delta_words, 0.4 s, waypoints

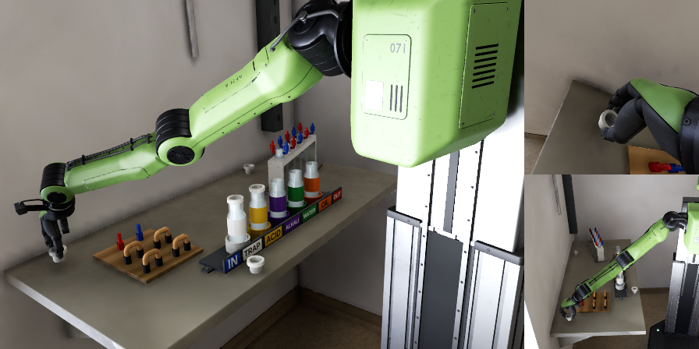R -513 515 993, 0 100 0, -57 0 82, 32, tips 16 24 124, 24 71 125, 6 72 125, -10 41 58. Base. Camera 1344, -1 33 94, 100 4 0

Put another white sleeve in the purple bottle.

R right 28 up 44 near 60 cw 10 close 15t501521494i499489497m500489497r500501498 B500500500
